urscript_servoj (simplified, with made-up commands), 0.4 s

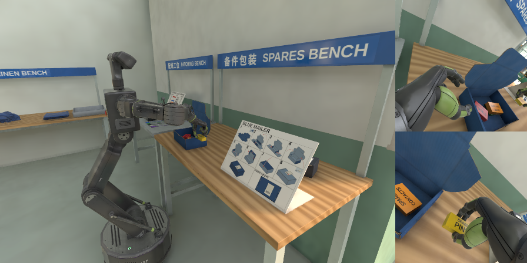R joints 88 64 -98 126 47 -65 69, 461 -222 124, 4 1 -100, 100 7 4, 31, tips 15 22 124, 24 68 125, 6 69 125, -10 42 56, -22 42 51. L joints 39 75 -55 102 151 -26 -6, 483 234 164, 0 -93 -38, -100 0 0, 52, tips 15 -13 124, 24 -81 126, 6 -80 125, -10 -40 66, -21 -39 60. Torso joints 452. Base. Camera -72 -1293 543, 41 86 -31, 90 -44 -3
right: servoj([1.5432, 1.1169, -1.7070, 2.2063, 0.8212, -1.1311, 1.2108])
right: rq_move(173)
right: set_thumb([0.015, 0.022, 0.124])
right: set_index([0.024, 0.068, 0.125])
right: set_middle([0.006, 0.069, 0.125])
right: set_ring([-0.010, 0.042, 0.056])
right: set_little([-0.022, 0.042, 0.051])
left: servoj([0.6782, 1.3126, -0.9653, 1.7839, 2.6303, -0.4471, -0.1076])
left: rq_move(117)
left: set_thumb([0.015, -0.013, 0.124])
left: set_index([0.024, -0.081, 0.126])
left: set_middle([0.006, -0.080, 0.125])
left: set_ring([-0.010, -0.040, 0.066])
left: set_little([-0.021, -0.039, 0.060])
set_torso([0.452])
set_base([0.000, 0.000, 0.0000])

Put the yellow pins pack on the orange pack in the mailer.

right: servoj([1.5072, 0.7413, -1.6764, 2.1478, 0.7535, -1.4038, 1.5366])
right: rq_move(211)
right: set_thumb([0.017, 0.039, 0.120])
right: set_index([0.023, 0.060, 0.123])
right: set_middle([0.006, 0.061, 0.123])
right: set_ring([-0.011, 0.042, 0.056])
right: set_little([-0.021, 0.041, 0.052])
left: servoj([0.6664, 1.3093, -0.9612, 1.7803, 2.6388, -0.4459, -0.1236])
left: rq_move(116)
set_torso([0.456])
